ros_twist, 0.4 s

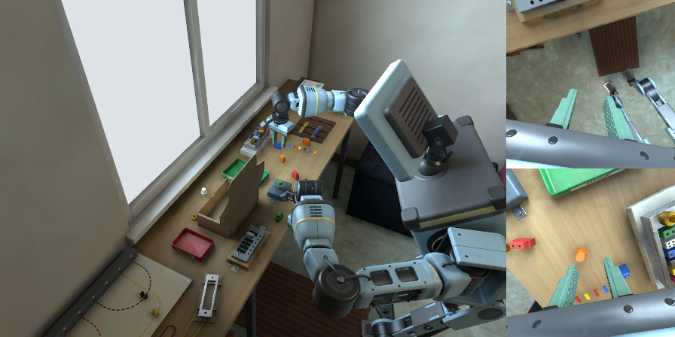R 576 -478 876, 0 1 -100, 83 -55 0, 39. L 453 66 927, -1 1 -100, -75 -66 0, 40. Base. Camera 505 869 1941, 10 -74 -67, -99 -13 -1

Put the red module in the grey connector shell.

right_twist: {linear: {x: 0.008, y: -0.084, z: -0.013}, angular: {x: -0.01, y: -0.01, z: -0.03}}
right_gripper: {position: 0.039}
left_twist: {linear: {x: 0.000, y: 0.000, z: 0.000}, angular: {x: 0.00, y: 0.00, z: 0.00}}
left_gripper: {position: 0.040}
cmd_vel: {linear: {x: 0.000, y: 0.000}, angular: {z: 0.000}}
